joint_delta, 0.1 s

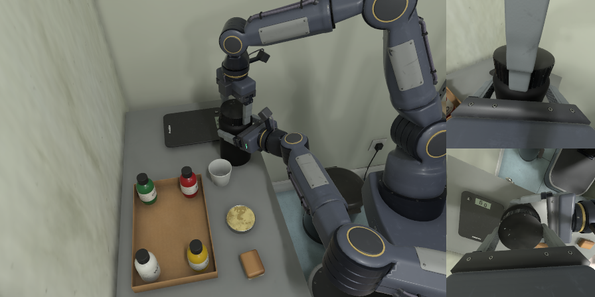R joints 2 25 -24 78 -9 72 132, 480 -419 190, 0 0 -100, -45 89 0, 86. L joints -24 94 58 69 20 -33 87, 481 -422 133, 52 -81 -26, -84 -54 0, 95. Torso joints 494. Camera 616 251 771, -10 -67 -73, -98 17 -3

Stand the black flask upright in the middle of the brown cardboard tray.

R501500501500500501496514 L501499499500502505498490
